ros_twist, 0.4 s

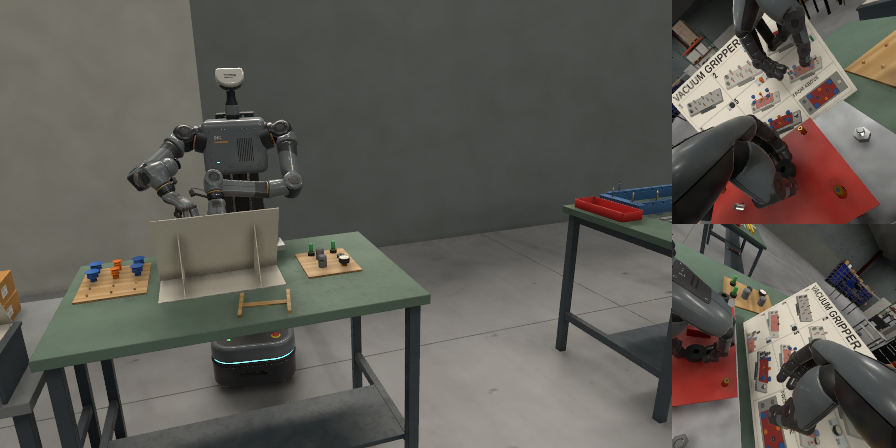R 653 -152 181, 1 1 -100, 51 86 1, 31, tips 17 23 123, 26 71 125, 6 71 124, -13 40 67. L 535 -71 110, 1 0 -100, -98 -18 -1, 21, tips 16 -28 123, 25 -65 124, 6 -66 124, -14 -43 56. Base. Camera 2417 167 692, -95 12 -29, 13 99 -4

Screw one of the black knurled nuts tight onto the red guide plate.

right_twist: {linear: {x: 0.000, y: 0.000, z: 0.000}, angular: {x: 0.00, y: 0.00, z: 0.00}}
right_gripper: {position: 0.031}
right_thumb: {thumb_x: 0.000, thumb_y: 0.000, thumb_z: 0.000}
right_index: {index_x: 0.000, index_y: 0.000, index_z: 0.000}
right_middle: {middle_x: 0.000, middle_y: 0.000, middle_z: 0.000}
right_ring: {ring_x: 0.000, ring_y: 0.000, ring_z: 0.000}
left_twist: {linear: {x: 0.001, y: 0.001, z: 0.001}, angular: {x: 0.01, y: 0.00, z: -0.86}}
left_gripper: {position: 0.006}
left_thumb: {thumb_x: 0.002, thumb_y: 0.003, thumb_z: 0.003}
left_index: {index_x: 0.000, index_y: -0.002, index_z: 0.002}
left_middle: {middle_x: 0.000, middle_y: -0.002, middle_z: 0.001}
left_ring: {ring_x: 0.000, ring_y: 0.000, ring_z: 0.000}
cmd_vel: {linear: {x: 0.000, y: 0.000}, angular: {z: 0.000}}
